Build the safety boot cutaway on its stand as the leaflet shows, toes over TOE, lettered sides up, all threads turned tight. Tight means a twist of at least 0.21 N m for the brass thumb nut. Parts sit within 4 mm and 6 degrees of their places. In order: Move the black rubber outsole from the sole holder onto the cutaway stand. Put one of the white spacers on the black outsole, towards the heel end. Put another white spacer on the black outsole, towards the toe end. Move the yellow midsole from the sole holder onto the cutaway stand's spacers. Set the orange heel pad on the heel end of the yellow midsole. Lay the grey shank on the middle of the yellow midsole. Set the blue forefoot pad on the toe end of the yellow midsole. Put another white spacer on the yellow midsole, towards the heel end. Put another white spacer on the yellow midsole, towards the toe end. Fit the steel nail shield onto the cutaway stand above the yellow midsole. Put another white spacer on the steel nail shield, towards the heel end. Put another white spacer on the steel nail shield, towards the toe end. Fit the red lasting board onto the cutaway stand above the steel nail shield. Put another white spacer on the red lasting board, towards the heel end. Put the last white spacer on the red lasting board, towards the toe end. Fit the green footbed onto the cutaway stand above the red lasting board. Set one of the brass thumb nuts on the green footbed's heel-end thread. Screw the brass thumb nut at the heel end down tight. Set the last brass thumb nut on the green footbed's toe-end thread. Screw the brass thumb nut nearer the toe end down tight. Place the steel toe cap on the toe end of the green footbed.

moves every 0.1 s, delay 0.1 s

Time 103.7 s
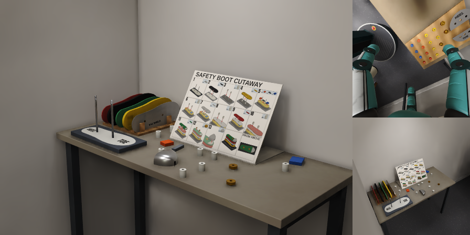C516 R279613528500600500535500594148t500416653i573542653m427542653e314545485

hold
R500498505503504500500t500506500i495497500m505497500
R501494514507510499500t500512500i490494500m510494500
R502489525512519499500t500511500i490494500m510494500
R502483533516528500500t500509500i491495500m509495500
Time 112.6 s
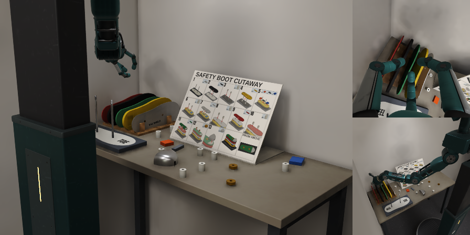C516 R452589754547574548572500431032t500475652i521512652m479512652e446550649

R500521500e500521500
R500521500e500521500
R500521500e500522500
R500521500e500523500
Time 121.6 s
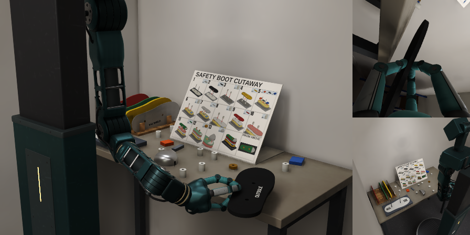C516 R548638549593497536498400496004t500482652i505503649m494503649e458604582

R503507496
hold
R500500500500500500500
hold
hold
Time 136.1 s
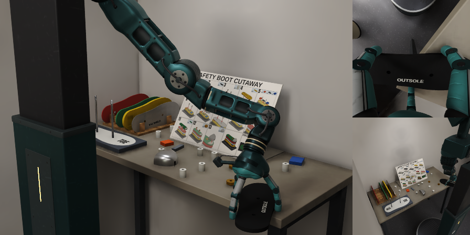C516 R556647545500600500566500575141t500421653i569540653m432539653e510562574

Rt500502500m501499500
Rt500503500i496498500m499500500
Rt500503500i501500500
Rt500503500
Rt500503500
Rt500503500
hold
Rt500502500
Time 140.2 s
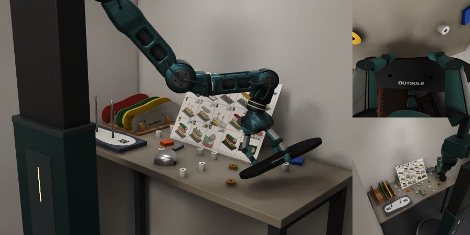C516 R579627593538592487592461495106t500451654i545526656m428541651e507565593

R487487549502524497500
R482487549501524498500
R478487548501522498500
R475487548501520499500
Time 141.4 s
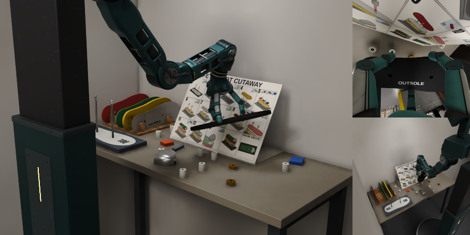C516 R550614647523591466558459430106t500451654i545526656m428541651e494568617

R459489535502509501500
R458490534503509500500
R457490533503508500500
R456490532503508501500
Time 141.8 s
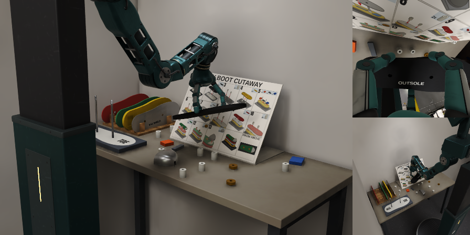C516 R534609662517592466548462421106t500451654i545526656m428541651e487568623

R455489530504507501500
R455490529504506501500
R454490527504505501500
R452491526505505502500
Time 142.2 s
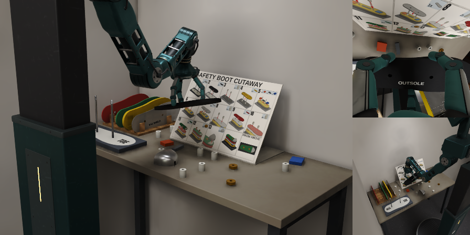C516 R513605676513594469538467413106t500451654i545526656m428541651e479569627

R451491525505504502500
R451491523505504502500
R451491522505503502500
R450492520506502502500
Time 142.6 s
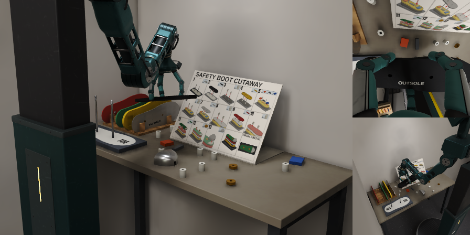C516 R495602686509596475533473410106t500451654i545526656m428541651e471570630

R449492519506502502500
R449492517506501502500
R449492516506500503500
R447493514506500503500
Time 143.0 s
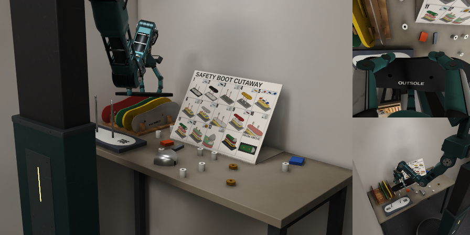C516 R472599695506598484531483406106t500451654i545526656m428541651e463571632

R447494513507499503500
R447495511507498503500
R450498509507498503500
R454501507506498502500
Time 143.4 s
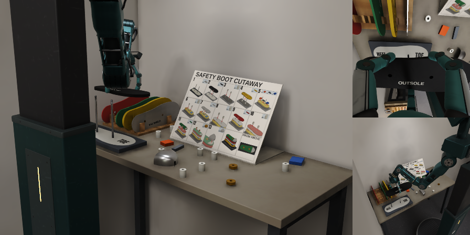C516 R450596701502600493532493406106t500451654i545526656m428541651e454571632

R467505505504498501500
R480507503502498501500
R492506501501499501500
R498503500
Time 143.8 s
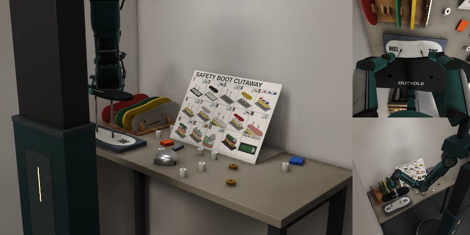C516 R436598704501600500535499406106t500451654i545526656m428541651e449572630

R500500500
hold
hold
R500499500
hold
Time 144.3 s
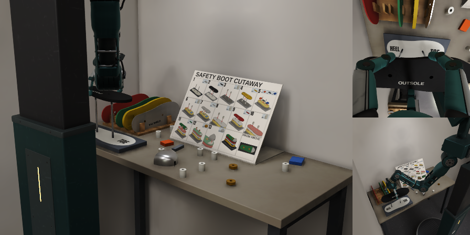C516 R435599704500600500535500406106t500451654i545526656m428541651e449572629

hold
R502501500500500499500
R504503500500500497500
R505505500500500496500
R505505500500501497500
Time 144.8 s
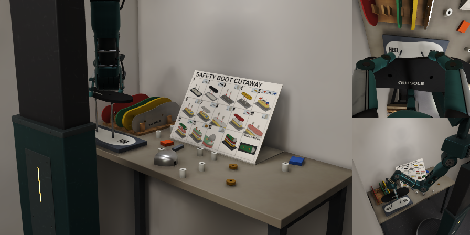C516 R436600704502600500535500406106t500451654i545526656m428541651e449572629

R503507500500501498500
R502509500
R500510499
R500509499
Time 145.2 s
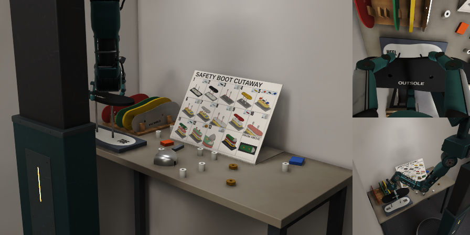C516 R437604704505600501534499406106t500451654i545526656m428541651e449573628

R500505500
hold
hold
hold
R500503499
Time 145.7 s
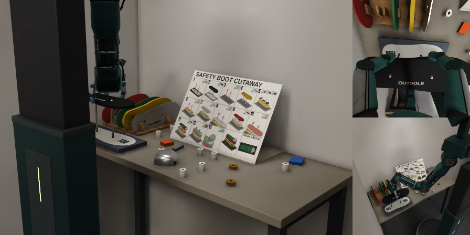C516 R437606704505600501534499406106t500451654i545526656m428541651e449574627

R500507499
R501507499
hold
R500499500
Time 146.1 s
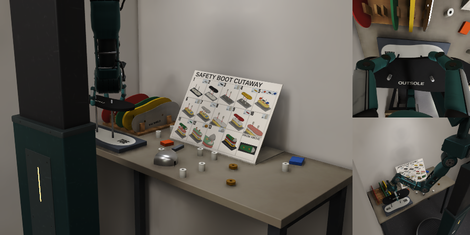C516 R437608704505600501534499406106t500451654i545526656m428541651e449574626

hold
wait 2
R500509500
R500519500
R500528499
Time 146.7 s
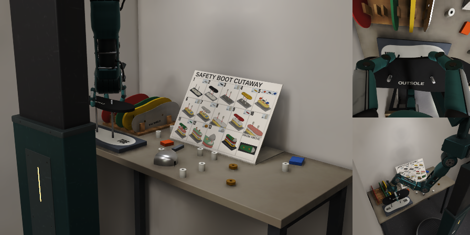C516 R437609704505600501534499406106t500451654i545526656m428541651e449574626

R500530500
R500533499
R500532499
R500532499
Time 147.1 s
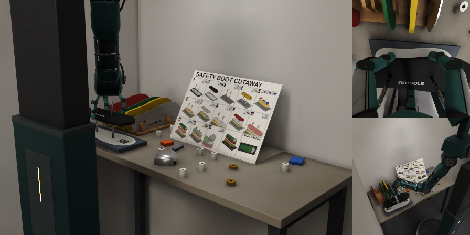C516 R437624704505600500534499406106t500451654i545526656m428541651e449576623

R499532500
R500529499
R500525499
R500519500
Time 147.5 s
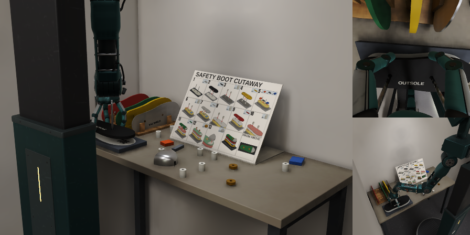C516 R437636704505600501534499406106t500451654i545526656m428541651e449576622

R499512500
R499505500
hold
hold
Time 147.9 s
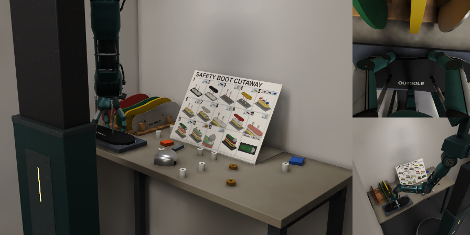C516 R437641704505600501534499406106t500451654i545526656m428541651e449576622

R500501500t500513499i471483494m554469499
Rt500503501i484491499m542476504
Rt500485503i509505502m518490507
Rt500469500i526515498m501499503
Rt500465497i529517495m499501502
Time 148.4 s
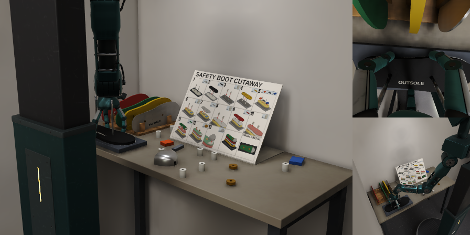C516 R437641704505600502534500406114t500444656i549528657m428541652e449576622

Rt500473493i524514492
Rt500484494i509505497
Rt500497499i501500500
Rt500504502
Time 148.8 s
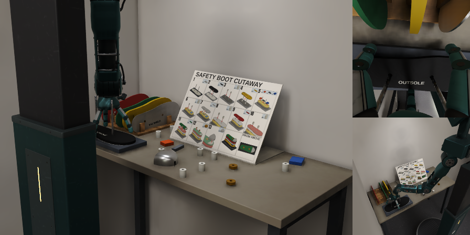C516 R437641704505600501534499406148t500411651i576544651m426543653e449576622

hold
Rm501500500
R500500500
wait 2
R500499500
R500492500m501499500
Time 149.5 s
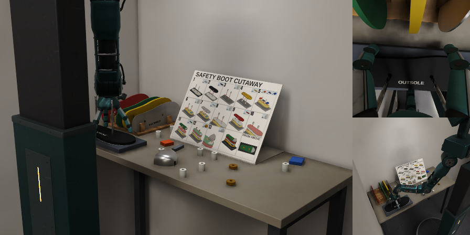C516 R437641704505600500534499406148t500415652i574543653m426543652e449576622

R500484500
R499475500
R499469500
R500466500
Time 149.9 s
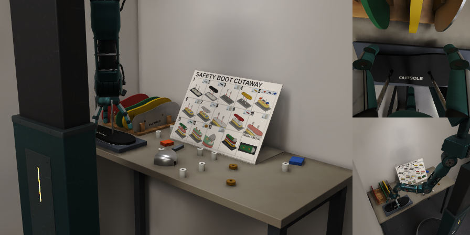C516 R437636704505600501534499406148t500415653i574543653m428542653e449576621

R500468501
R501474501
R500481500
R500489500
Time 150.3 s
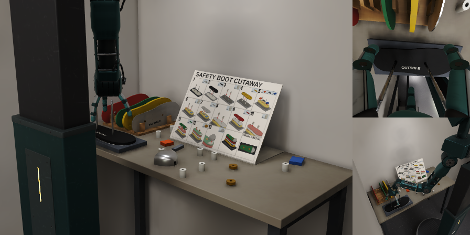C516 R437623704505600501534499406148t500415653i574543653m428542652e449576622

R500496500
hold
hold
R500494497t500506500i494497500m505497500
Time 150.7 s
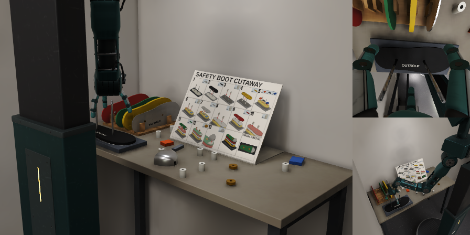C516 R437620704505600500534499406148t500415653i574543653m428542652e449576623

R501488492500500501500t500511500i490494500m510494500
R503490486499500503500t500511500i491495500m510494500
R506497481498500504500t500509499i491495499m509495499
R509502480498500503500t500506500i491495500m510494500
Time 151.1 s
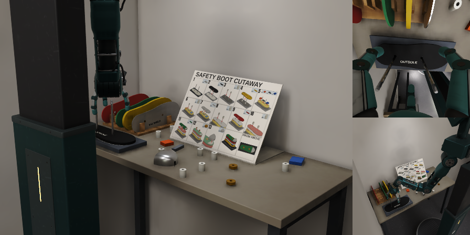C516 R438617700503600500534499406129t500427653i564537653m438536653e450576621

R512505481498500503500t500505500i491495500m510494500
R514505483t500506500i490494500m511494500
R516505484499499502500t500507500i491495500m510494500
R516504486499498502500t500508500i491495500m510494500
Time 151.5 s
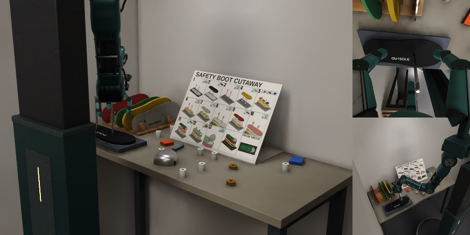C516 R443618692499600498535499406105t500435653i552530653m450529652e452579615

R518504487t500508500i490494500m510494500
R519504488t500509500i490494500m510494500
R519503488500499500500t500509500i490494500m510494500
R519502489500498500500t500509500i490494500m510494500
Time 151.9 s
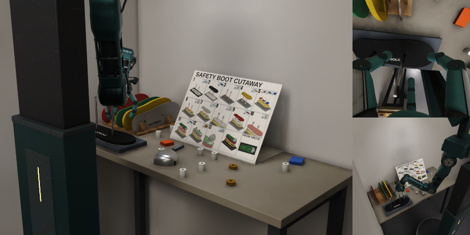C516 R450620687497600497536499407081t500445653i541523653m462522653e455580610

R520502489500498500500t500510500i489494500m511494500
R521501490500498500500t500512500i489494500m510494500
R521501490500498500500t500512500i493496500m505497500
R520501490500497499500t500512500i495497500m504498500
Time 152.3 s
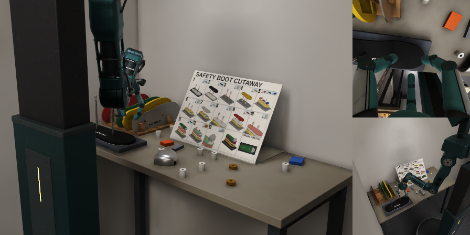C516 R458621683497600498539499408053t500459653i528516653m474515653e457581606

R520500490500497499500t500512500i496498500
R520500490500497499500t500507498i488493496m511494496
R520500490500497499500t500502500i498499500m501500500
R520501490501497499500t500503499i497498499m503498499
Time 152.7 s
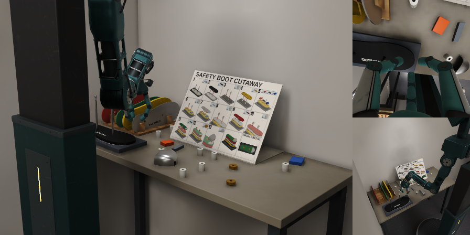C516 R466621679498600498543499410033t500471652i520512651m480511651e458582603

R520500489501497499500t500502501i504502502m495503502
R519500488500497499500i503502501m497502501
R519500488500497499500
R518501488500497499500
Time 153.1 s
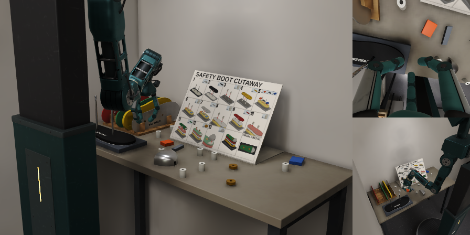C516 R475621674499600499547499412037t500473652i523513653m477513652e459582601

R518501486500496499500
R517501485500496499500
R517502485500496499500
R516502484500496499500
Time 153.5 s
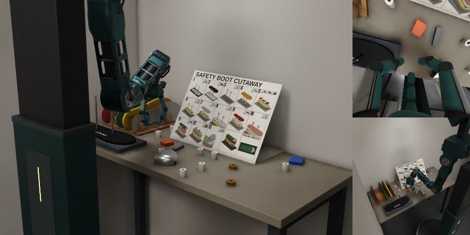C516 R482621668501600499551499414038t500473653i524514653m477513652e460582599

R515502483500496499500
R513503482500495500500
R512503481500495500500
R510503481500495500500
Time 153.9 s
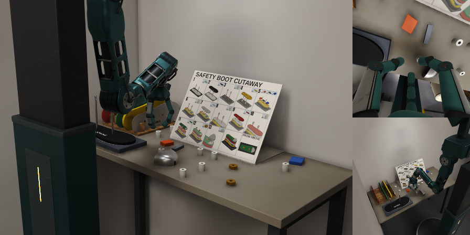C516 R488622661501600500557499418038t500473653i524514653m477513652e460583596

R509504480500495500500
R507504480500495501500
R505503482500496501500
R503502489
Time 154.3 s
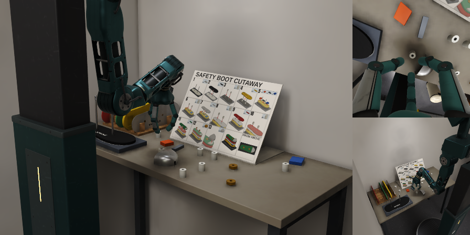C516 R491624653500600501562500422038t500473653i524514653m477513652e459583593

R501501496499499500500
hold
hold
R500501500
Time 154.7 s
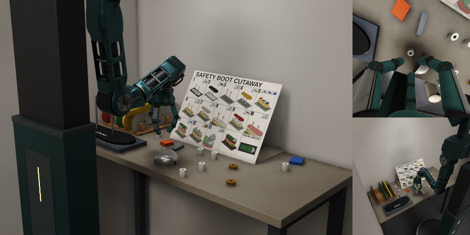C516 R492624651500600500564500423038t500473653i524514653m477513652e458583592

R500506500e500505500
R500513500e500514500
R500520500e500521500
R500522500e500523500
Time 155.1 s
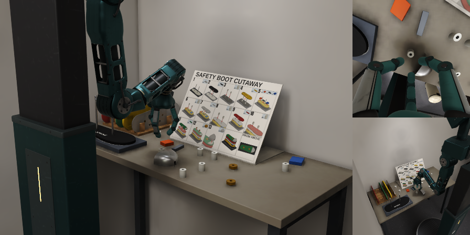C516 R491628651500600500564500423038t500473653i524514653m477513652e458585592

R500520500e500521500
R500513500e500514500
hold
hold
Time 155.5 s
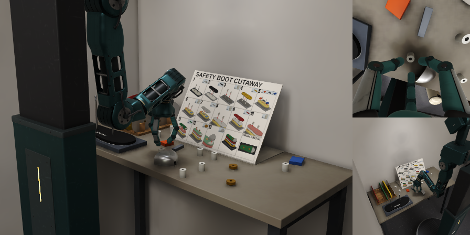C516 R492635651500600500564500423038t500473653i524514653m477513652e458594592

hold
hold
R500506501
R499512502
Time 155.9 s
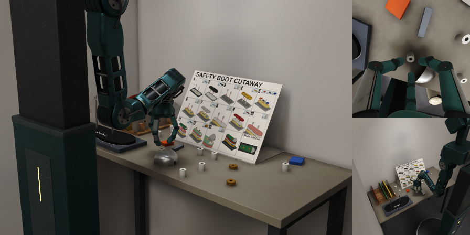C516 R492635651500600500564500423038t500473653i524514653m477513652e458594592

R499516502
R499516502
R500515501
R500513500
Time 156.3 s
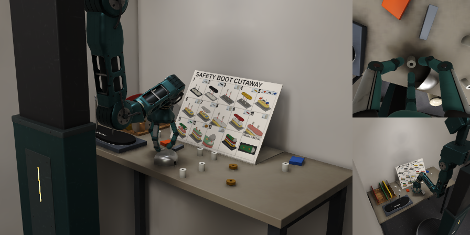C516 R491640652500600500564500423038t500473653i524514653m477513652e458594591

R500509499
hold
hold
hold
